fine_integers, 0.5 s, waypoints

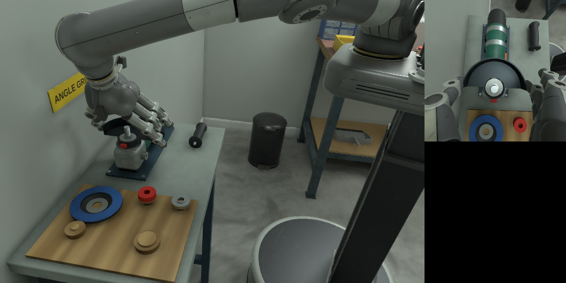R 553 471 127, 15 -43 -89, -94 -35 1, 122, tips 0 -75 176, 30 98 176, 0 70 178, -30 95 176. Camera 53 947 512, 40 -74 -53, -87 -50 4
55310,47149,12747,23163,-16022,5497,12216,0,-7526,17609,3034,9754,17560,0,7020,17816,-3035,9508,17642

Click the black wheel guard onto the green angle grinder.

55299,47143,11614,23165,-16011,5502,10759,0,-2681,17453,3034,9738,17569,0,-417,16132,-3034,9500,17648
